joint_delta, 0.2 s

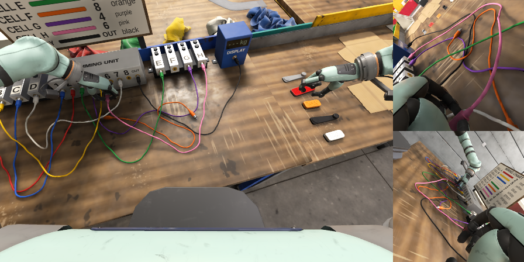R joints 38 87 -41 96 164 -73 -62, 430 -320 144, 4 29 -96, 14 94 30, 14, tips 14 21 91, 14 58 92, 5 36 62. L joints 60 79 -68 96 131 -60 -40, 469 304 63, -2 9 -100, -27 96 9, 2, tips 15 -28 90, 16 -48 92, 5 -38 52. Torso joints 270. Base. Head 0 57. Camera 110 0 528, 46 0 -89, 0 -100 0

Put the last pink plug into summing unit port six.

R499501501502501501499501t500500500i500500500m500500499 L500494499490500495496498t503481489i504518487m500500501 B500500500
